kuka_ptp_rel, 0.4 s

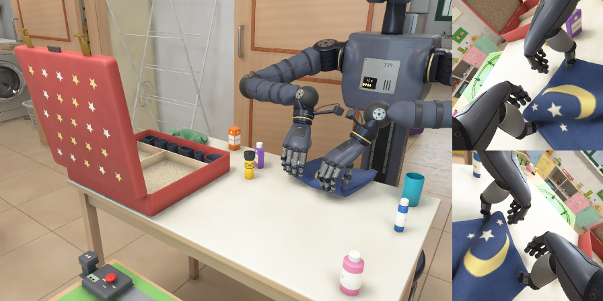R joints 68 35 -77 110 46 -77 57, 525 -69 42, -7 -2 -100, 95 29 -7, 42, tips 15 18 124, 21 75 125, 4 76 125, -13 76 121, -27 78 109. L joints 80 35 -91 102 62 -57 36, 549 54 41, -5 4 -100, -79 61 7, 43, tips 15 -18 124, 21 -76 125, 4 -76 125, -13 -76 122, -28 -78 109. Torso joints 581. Base. Camera 1471 399 533, -72 -58 -38, -63 78 0

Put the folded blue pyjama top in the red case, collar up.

R: PTP_REL {A1 -0.54, A2 0.08, A3 -0.22, A4 -0.13, A5 -0.58, A6 0.46, A7 0.04}
R: GRIP(43.0)
L: PTP_REL {A1 -0.48, A2 -0.15, A3 -0.16, A4 -0.10, A5 -0.61, A6 0.28, A7 0.25}
L: GRIP(43.2)
